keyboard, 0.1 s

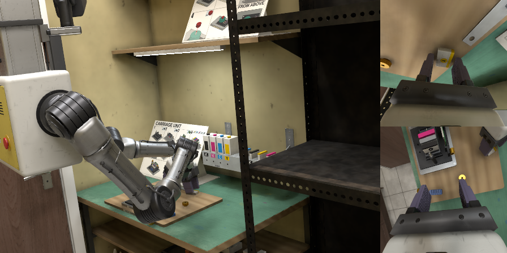R -118 525 1637, -36 79 49, 80 0 59, 62. L -58 640 1835, 15 98 -8, 49 0 87, 41. Base. Camera 678, -2 20 98, 99 10 0

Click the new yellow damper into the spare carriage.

L> a1 f3 x16
